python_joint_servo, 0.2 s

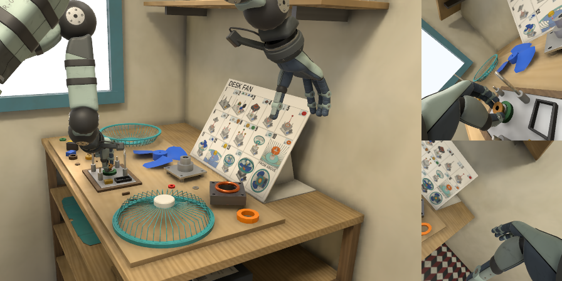R joints 144 -10 -35 79 -40 -24 18, 621 -262 311, 0 0 -100, 100 0 0, 81, tips 13 -10 103, 18 89 104, 3 90 105, -11 90 102. L joints 118 -3 20 125 69 19 89, 438 292 48, 20 20 -96, -45 -85 -27, 17, tips 12 -23 104, 20 -53 106, 5 -52 105, -9 -36 47. Torso joints 702. Base. Camera 122 -782 469, 50 81 -30, 86 -52 4
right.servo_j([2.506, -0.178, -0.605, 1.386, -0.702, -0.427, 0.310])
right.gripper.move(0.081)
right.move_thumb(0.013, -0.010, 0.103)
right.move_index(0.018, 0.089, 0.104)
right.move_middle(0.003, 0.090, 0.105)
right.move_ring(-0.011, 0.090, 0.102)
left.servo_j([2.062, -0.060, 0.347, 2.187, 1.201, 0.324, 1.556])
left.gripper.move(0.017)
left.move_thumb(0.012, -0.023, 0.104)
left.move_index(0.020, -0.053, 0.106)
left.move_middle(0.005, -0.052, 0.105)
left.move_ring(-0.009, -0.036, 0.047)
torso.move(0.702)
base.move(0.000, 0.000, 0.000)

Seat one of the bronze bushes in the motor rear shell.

right.servo_j([2.507, -0.179, -0.605, 1.386, -0.702, -0.427, 0.310])
left.servo_j([2.123, 0.047, 0.345, 2.192, 1.104, 0.336, 1.410])
left.gripper.move(0.002)
left.move_thumb(0.013, -0.032, 0.103)
left.move_index(0.019, -0.048, 0.104)
left.move_middle(0.005, -0.048, 0.104)
